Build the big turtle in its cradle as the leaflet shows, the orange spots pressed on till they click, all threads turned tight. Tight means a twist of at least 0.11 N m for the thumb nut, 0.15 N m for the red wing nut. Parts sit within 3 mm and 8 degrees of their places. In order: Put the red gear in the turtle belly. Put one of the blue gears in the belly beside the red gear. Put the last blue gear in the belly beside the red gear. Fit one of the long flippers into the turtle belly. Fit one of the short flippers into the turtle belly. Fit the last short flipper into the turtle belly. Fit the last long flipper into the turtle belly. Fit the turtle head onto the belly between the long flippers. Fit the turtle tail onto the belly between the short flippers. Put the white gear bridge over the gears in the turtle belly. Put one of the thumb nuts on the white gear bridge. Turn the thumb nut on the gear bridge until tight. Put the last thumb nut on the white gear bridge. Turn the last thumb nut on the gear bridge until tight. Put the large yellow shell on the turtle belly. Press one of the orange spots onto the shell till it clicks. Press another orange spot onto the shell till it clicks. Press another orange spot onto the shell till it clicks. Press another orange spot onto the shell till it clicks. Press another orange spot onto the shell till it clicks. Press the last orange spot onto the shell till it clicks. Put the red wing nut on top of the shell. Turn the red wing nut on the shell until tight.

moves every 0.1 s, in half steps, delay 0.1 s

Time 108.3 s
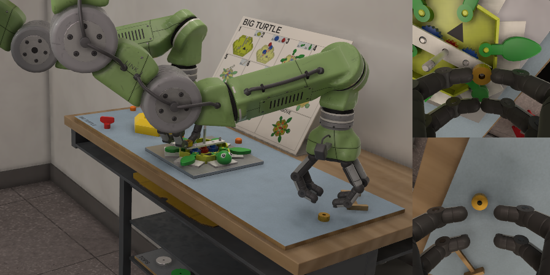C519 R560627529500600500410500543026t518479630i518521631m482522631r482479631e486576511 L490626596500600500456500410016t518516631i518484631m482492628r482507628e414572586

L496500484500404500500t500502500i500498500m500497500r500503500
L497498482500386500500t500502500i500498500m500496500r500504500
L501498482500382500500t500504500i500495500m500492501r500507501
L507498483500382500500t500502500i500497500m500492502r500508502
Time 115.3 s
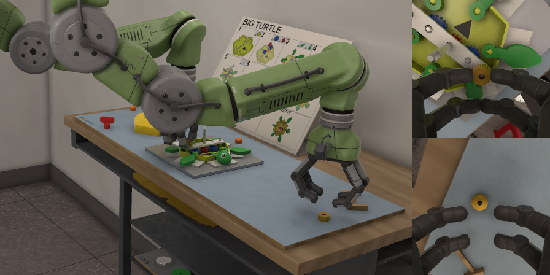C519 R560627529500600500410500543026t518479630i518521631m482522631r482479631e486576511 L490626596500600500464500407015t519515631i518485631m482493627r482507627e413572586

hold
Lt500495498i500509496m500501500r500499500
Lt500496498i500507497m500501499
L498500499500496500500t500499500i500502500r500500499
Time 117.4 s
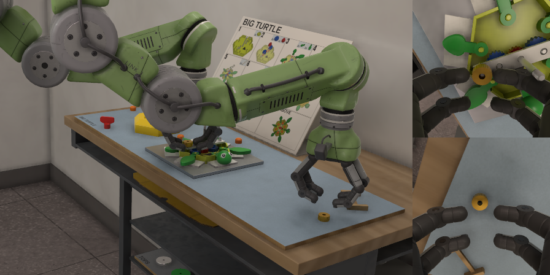C519 R560627529500600500410500543026t518479630i518521631m482522631r482479631e486576511 L495626590500600500597500523023t519519631i518480631m482481630r482519630e420579585

Li500505500
L498500499500502500500t500501500i500505500m500505500r500495500
L496498499t500500499i500503498m500502499r500498499
L496498501500510500500t500497498i500507496m500505497r500495497
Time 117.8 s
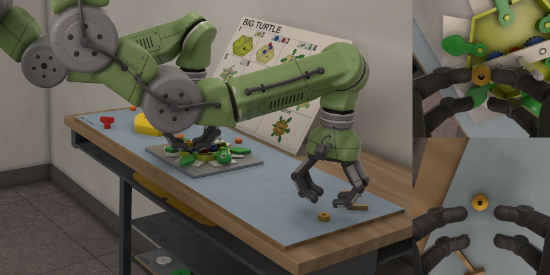C519 R560627529500600500410500543026t518479630i518521631m482522631r482479631e486576511 L495626590500600500598500521018t519517631i518483631m482486630r482514630e419579585

L489500501500552500500t500492495i500511493m500509494r500491494
L483500501500596500500i500511494m500509495r500491495
L481498503500614500500t500491496i500513494m500508496r500492496
L481498507500618500500m500505499r500495499
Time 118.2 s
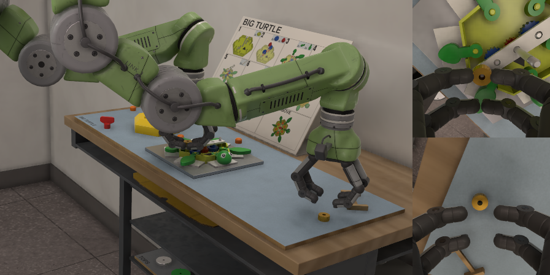C519 R561627529500600500410500543026t518479630i518521631m482522631r482479631e486576511 L493626590500600500599500484015t519516629i518485630m482493626r482507626e417579585

L485498510500618500500
L486498513500620500500
L489500516500618500500m500504498r500496498
L493500517500618500500t499493497i500512495m500502499r500497499
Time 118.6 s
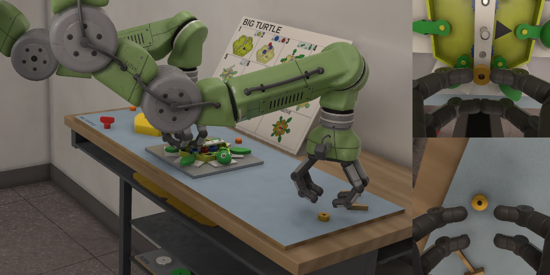C519 R560627529500600500410500543026t518479630i518521631m482522631r482479631e486576511 L490626592500600500549500413014t519515630i518485630m482493627r482506627e414576585

L497500518500618500500t499494497i500510495m500501499r500499499
L501500517500610500500i500510496m500501500r500499500
L499500510500570500500t500495498i500509496m500500501r500500499
L499500504500526500500i500508496r500501500
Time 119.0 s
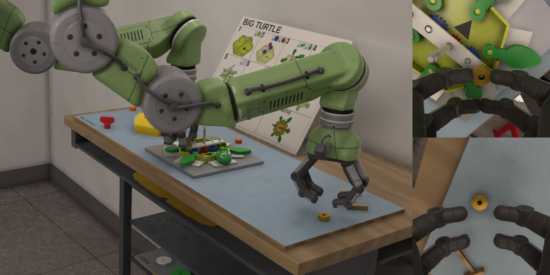C519 R560627529500600500410500543026t518479630i518521631m482522631r482479631e486576511 L490626596500600500465500406015t518515630i518485631m482493627r482506627e413572586

Lt501496499i500507497m500499501r500501501
Lt500498499i500505498m500497501r500503502
Li500503499r500502501
L498500499500496500500t500499500i500501500m500499500r500500499
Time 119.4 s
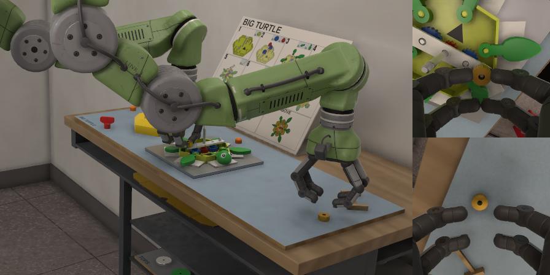C519 R560627529500600500410500543026t518479630i518521631m482522631r482479631e486576511 L490626596500600500455500411015t518516631i518484631m482491629r482508629e414572586

L496500499500486500500t500500499i500500499m500501500
L496500493500448500500t500501500i500499500m500501499r500500499
L496500486500406500500t500502500i500499500m500499500r500502500
L497500482500384500500t500503500i500498500m500498500r500503500
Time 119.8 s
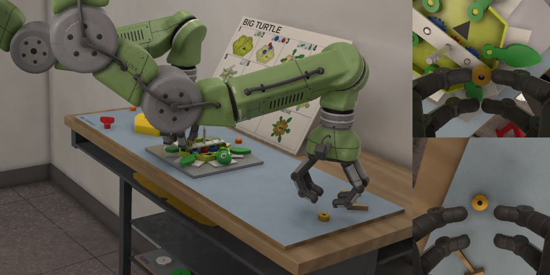C519 R560627529500600500410500543026t518479630i518521631m482522631r482479631e486576511 L490626595500600500481500402018t518517631i518483631m482491628r482508627e413573586

L501498482500380500500t500505500i500495500m500493501r500507501
L504498485500382500500t500503500i500496500m500492501r500508502
L508498486500382500500t500501500i500498500m500492501r500507502
L512498487500382500500t500498500i500501500m500495501r500505502
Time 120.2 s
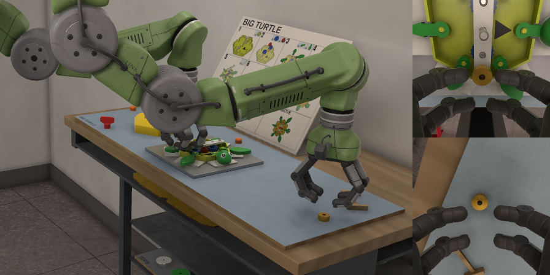C519 R560627529500600500410500543026t518479630i518521631m482522631r482479631e486576511 L490626591500600500565500424026t518521631i518479631m482485629r482515629e414576585

L515498492500382500500
L516500496500382500500r500502501
L513500499500390500500
L508498500501432498500
